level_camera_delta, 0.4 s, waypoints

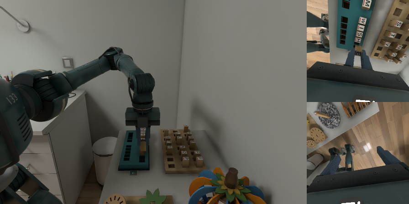R -208 142 -50, 0 100 0, -22 0 -97, 110. L -31 352 521, 1 100 -1, 100 -1 3, 19. Base. Camera 432, 0 36 93, 100 -1 0

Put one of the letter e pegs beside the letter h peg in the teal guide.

R500500500 L495525502500500500491
